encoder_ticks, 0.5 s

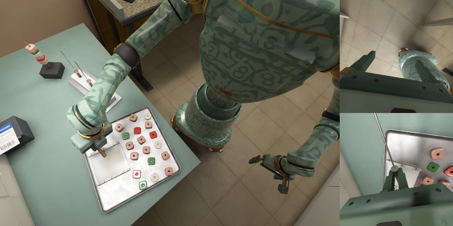R joints 60 29 -34 82 78 -123 -15, 629 -293 836, 26 -10 -96, -96 12 -27, 11. L joints -8 34 -4 124 71 -120 62, 305 323 674, 0 0 -100, 0 -100 0, 110. Torso joints 246. Base. Camera 606 -28 1413, -37 -19 -91, -54 84 5
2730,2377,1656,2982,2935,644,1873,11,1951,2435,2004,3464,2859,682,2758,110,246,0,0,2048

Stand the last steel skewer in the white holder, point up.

2664,2473,1589,3195,2879,559,1856,0,1952,2435,2004,3464,2859,682,2758,110,247,0,0,2048
